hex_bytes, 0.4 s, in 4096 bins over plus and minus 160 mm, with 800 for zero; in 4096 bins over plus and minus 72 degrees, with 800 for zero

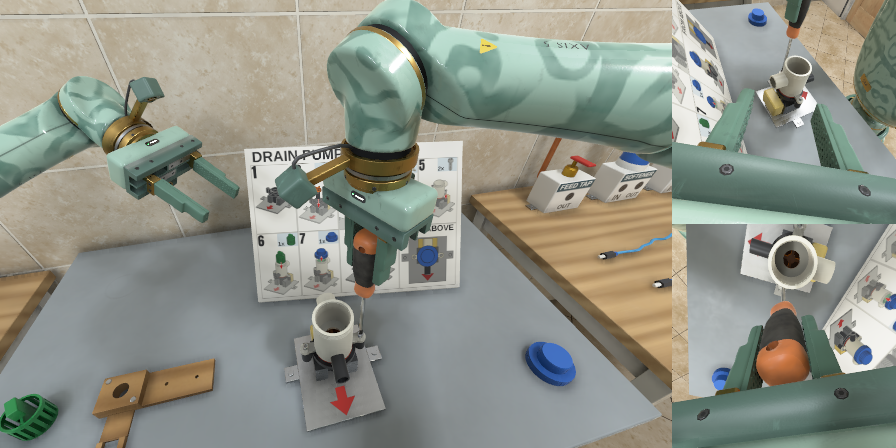R 39 255 241, 0 100 -1, -67 1 74, 33. L -170 225 335, 82 47 -34, -39 0 -92, 54. Base. Head 8 39. Camera 487, 0 63 78, 100 0 0

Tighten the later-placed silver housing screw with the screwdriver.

8057EA8127F6808CF7C9D800800800800800800826800800800800800
